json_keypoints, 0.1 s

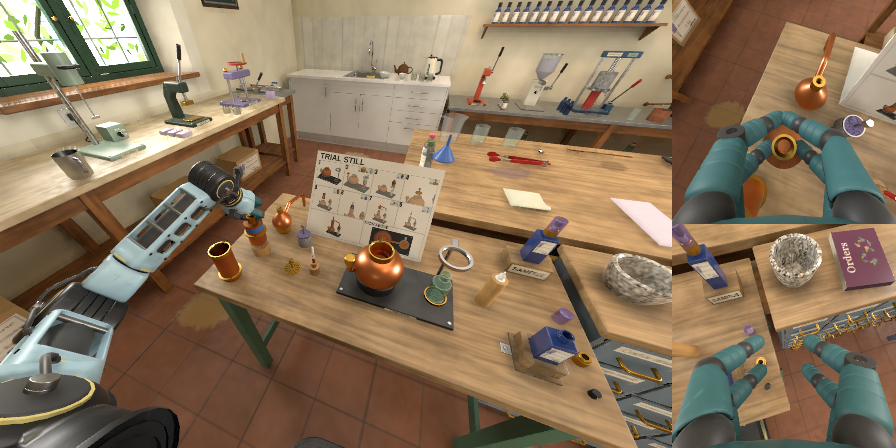R 449 -537 229, 54 -20 -82, -34 -94 0, 39, tips 19 -28 131, 19 28 131, -19 28 131, -19 -28 131. L 583 421 164, 55 16 -82, 27 -96 0, 0, tips 19 3 130, 19 -6 131, -19 -18 130, -19 18 130. Base. Head 16 41. Camera 134 23 588, 72 21 -66, 27 -96 0
{"right": {"points": [385.0, -514.0, 327.0, 459.5, -509.6, 228.5, 439.4, -565.3, 228.6], "thumb": [18.6, -27.8, 131.1], "index": [18.6, 27.6, 131.0], "middle": [-18.6, 27.8, 131.4], "ring": [-18.6, -27.6, 131.2]}, "left": {"points": [517.1, 402.2, 262.0, 585.8, 411.2, 163.5, 580.4, 430.4, 163.5], "thumb": [18.6, 3.3, 130.1], "index": [18.6, -6.3, 130.8], "middle": [-18.6, -17.9, 130.5], "ring": [-18.6, 18.2, 130.4]}, "base": [0.0, 0.0, 0.000], "head": [0.278, 0.717]}

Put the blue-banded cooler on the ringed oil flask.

{"right": {"points": [384.7, -514.6, 326.8, 459.2, -509.9, 228.3, 439.1, -565.9, 228.4], "thumb": [18.7, -27.9, 131.1], "index": [18.6, 27.7, 131.0], "middle": [-18.6, 28.0, 131.4], "ring": [-18.6, -27.8, 131.2]}, "left": {"points": [517.2, 401.8, 282.4, 585.9, 410.7, 184.0, 580.6, 429.9, 184.0], "thumb": [18.6, -15.5, 118.0], "index": [18.6, 23.0, 110.3], "middle": [-18.6, 11.5, 115.2], "ring": [-18.6, -11.1, 115.0]}, "base": [0.0, -0.1, 0.000], "head": [0.276, 0.717]}
